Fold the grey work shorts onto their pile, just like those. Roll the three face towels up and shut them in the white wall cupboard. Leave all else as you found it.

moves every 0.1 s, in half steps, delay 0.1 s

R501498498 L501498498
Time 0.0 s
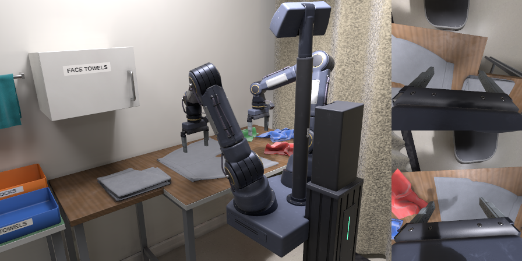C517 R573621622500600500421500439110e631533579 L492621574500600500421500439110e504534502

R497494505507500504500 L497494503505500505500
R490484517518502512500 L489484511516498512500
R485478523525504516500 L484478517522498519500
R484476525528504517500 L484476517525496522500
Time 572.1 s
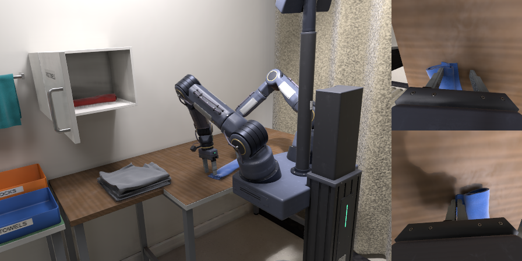C517 R552669652509599489559486421003e602556644 L508667604509599487446516582063e488549563

R502500499 L501480498
L501474498
R502500499 L502482499
hold
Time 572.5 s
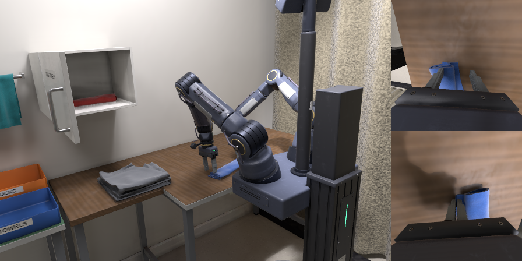C517 R552669652509599489559486421003e602556644 L508663604508599488445515582055e489546561

hold
hold
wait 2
R500484500502504501500 L497486503502502501485
R501468502503506503500 L495474505505504503500
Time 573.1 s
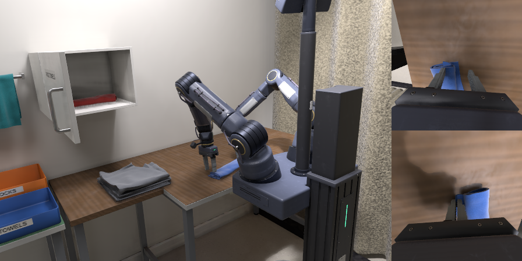C517 R552668652509599489558486420003e602555644 L508662604508599488446514583055e489546561

R500460500505506505500 L494470508505504505500
R500460500505506503500 L495474505505502503479
R498460501503508503500 L495476505505502503500
R496460501503506503500 L497480503505502503500
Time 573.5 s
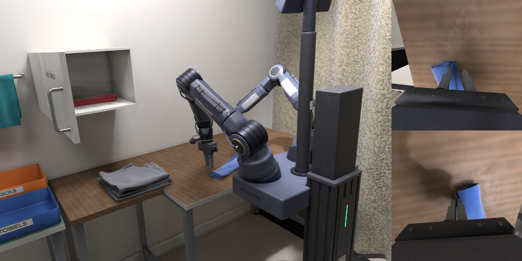C517 R552660653505600492555490417003e605549641 L507657606505599491447510584027e490542558

R498460501503504503500 L499482504505502503500
R496458501 L499486502
R496460501502500501500 L497486503502500501500
R496462501 L497488503
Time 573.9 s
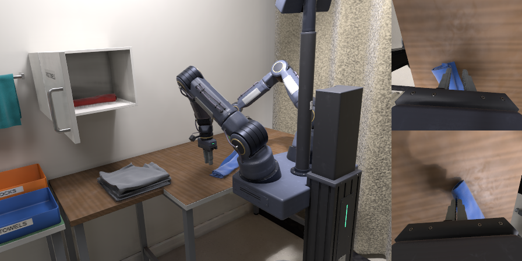C517 R551652653504600494553493416003e608544638 L506654607504600494448507585027e491540556

R494460502502500501500 L498490501502500501500
R492460500 L500492500
R492460500502500501500 L500494500502500501500
R492464500 L500494500
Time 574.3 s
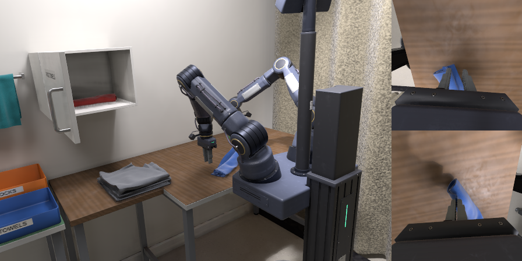C517 R549644653503600495554494416003e609541636 L506652607503600495448506585027e491539555

R496476499
hold
hold
hold
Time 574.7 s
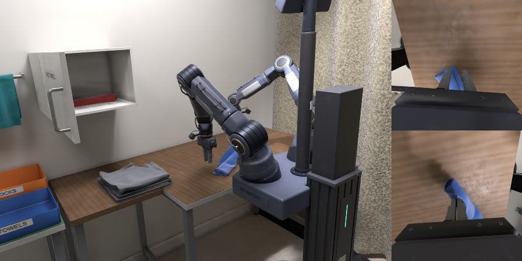C517 R548641654503600496554495416003e609539635 L506652607503600495448505585027e491538555

hold
hold
hold
hold
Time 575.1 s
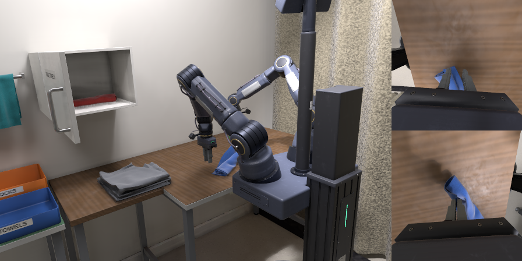C517 R548641653503600495554495416003e609539635 L506652607503600495448505585027e491538555

hold
hold
hold
R500498500
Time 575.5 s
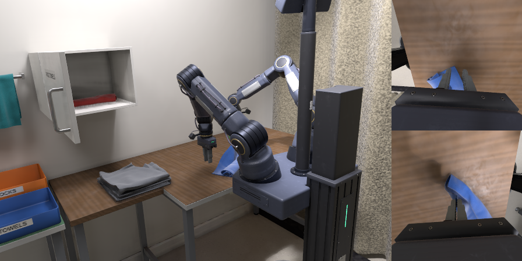C517 R548641653503600495554495416003e609539635 L506652607503600495448505585027e491538555

hold
hold
R501498498
hold
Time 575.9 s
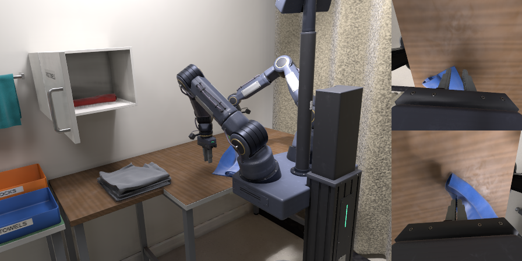C517 R548641654503600495554495416003e609539635 L506652607503600495448505585027e491538555

hold
L511504503501488502500
L521510507501476502500
L525514508500472500500
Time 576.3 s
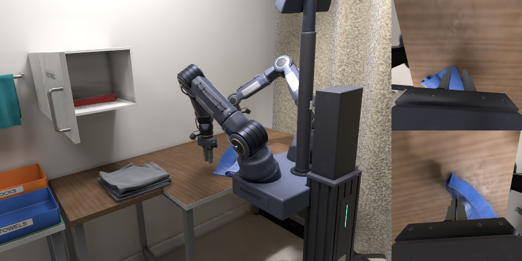C517 R548641654503600495554495416003e609539635 L508653608503600496441505581027e493538557

L521518507500472500500
L518520505500470500500
L516522504500470500500
L516524504502470499500
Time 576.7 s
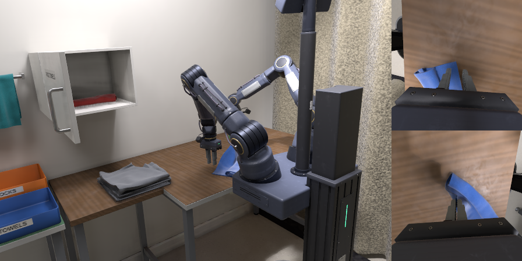C517 R548641654503600495554495416003e609539635 L511657610503600496425505566027e496540562

L513526503502472499500
L511528501500476500500
L508530500500482500500
L506534500500486500500
